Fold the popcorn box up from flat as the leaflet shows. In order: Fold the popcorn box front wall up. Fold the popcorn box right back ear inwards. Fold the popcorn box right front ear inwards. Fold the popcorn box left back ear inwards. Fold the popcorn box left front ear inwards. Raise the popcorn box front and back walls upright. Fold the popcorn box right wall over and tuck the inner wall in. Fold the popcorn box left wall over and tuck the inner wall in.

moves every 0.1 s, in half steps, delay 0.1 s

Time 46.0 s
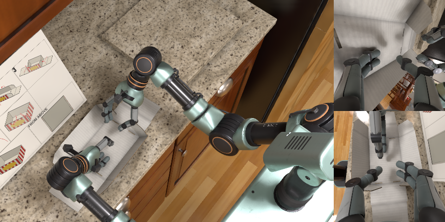C561 R481851429458580457419489558029t500476645i512523647m488523646e566829408 L473860410543568560539426555038t500524645i512470648m488468648e508835324

R495518481505496506500 L459456469508522522500i500507499m500509499
R492528481497498503500 L452460472511542542500i500507499m500509498
R486536480493500501500 L441468479515560563500m500506499
R485540479493500501500 L439478488517572571500
R489540480493500501500 L439488498516572564500
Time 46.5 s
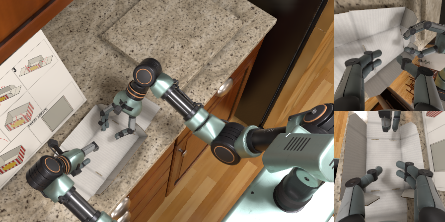C561 R478858424456579457419485556029t500476645i512523647m488523646e567830404 L460851403537577552578444527031t500524645i512476647m488476647e497828325

R493536485494500499500 L443494506515566553500
R498528491 L446500513511560545500
R502524496 L443504518507562543500
R503520500 L443508526503558539500
R503516500 L447512530504552533500
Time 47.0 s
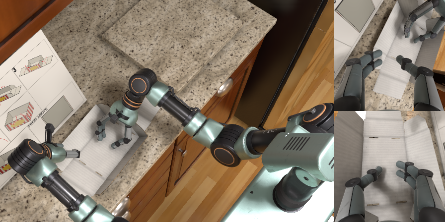C561 R476866421456577454418487556029t500476645i512523647m488523646e567830403 L443851406528587541594485469030t500524645i512476647m488477647e487815334

R503514500 L465510521502536522500
Rm500501501
R503514500
hold
hold
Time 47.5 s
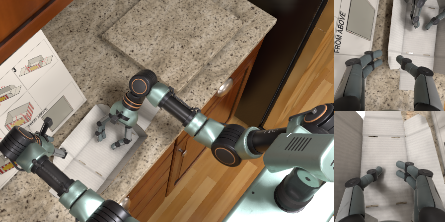C561 R476867421456577454418487556029t500476645i512523647m488523646e567830404 L437853409525590536586496450030t500524645i512476647m488477647e484808338

Rt500500501m500501502
hold
L501500502
hold
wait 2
Rm500502502 L501532502494500502500
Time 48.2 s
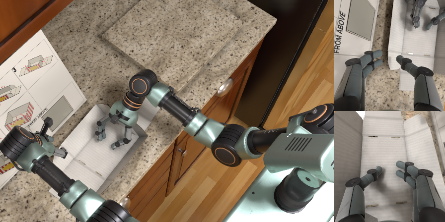C561 R476866421455577454419486556029t500476646i512523647m488522646e567830404 L437853409525590536586496450030t500524645i512476647m488477647e484808338

Rm500503502 L504562502488500502500
L508558501490500500500
L507536496493500501500
L512516493
Rm500504501 L518498488
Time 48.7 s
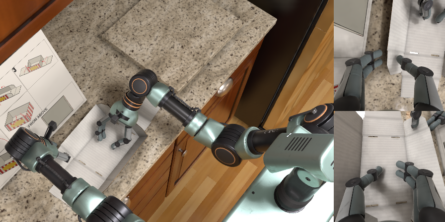C561 R476866421455577454419486556029t500476646i512523647m488522647e567830404 L438864409524592530586493450030t500524645i512476647m488477647e486807340

L523484481504500502500
L523476478510500502500
L522482469517498499500
Rm500504502 L521494462522498495500i500501500
L520504458522500492500
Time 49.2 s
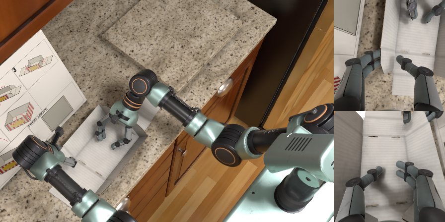C561 R476866421456577454418487556029t500476646i512523647m488522646e567830404 L444860403523589538587499451031t500524645i512476647m488477647e493823329

Rt500500499 L521508462521502491500i500502499
L527510470517502489500i500503499
L533506481514500491500
Rm500505502 L540500498508500494500i500504499
Rm500506502 L546496512503500497500
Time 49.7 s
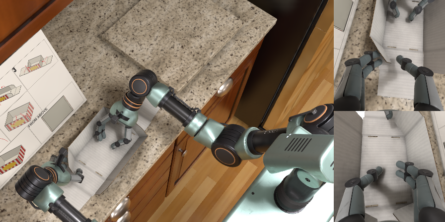C561 R476866421455577455419486556029t500476645i512523647m488522646e567831404 L451862395529580552587501451031t500524645i512475647m488477647e497832318

Rt500499501 L545496530
L540500542
Rt500499501m500506502 L529504554
L516508557
L499516552
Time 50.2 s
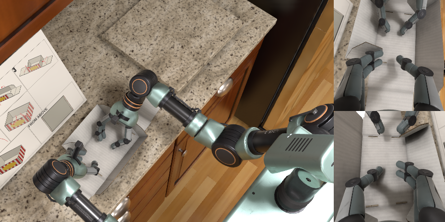C561 R476866421455577454419486556028t500477645i512523647m488522646e567830404 L462862407530580552587500450029t500524645i512479646m488477647e504832327

Rt500498501m500506503 L486520540i500499500
L488514523
Rm500507503 L497500503i500498501
Rt500498501 L515474475
L529446450m500497501
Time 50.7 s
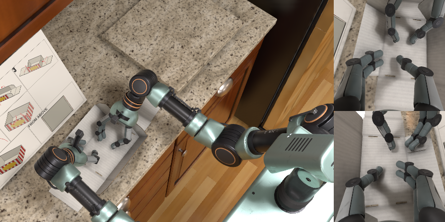C561 R476866421455577454419486556028t500476645i512523647m488522646e567830404 L461863410530580552587500450029t500524645i512477647m488478646e503830329

Rt500498501 L527428432m500499500
L518424421
Rt500497501m500508502 L518452408
L530482395
L543516408
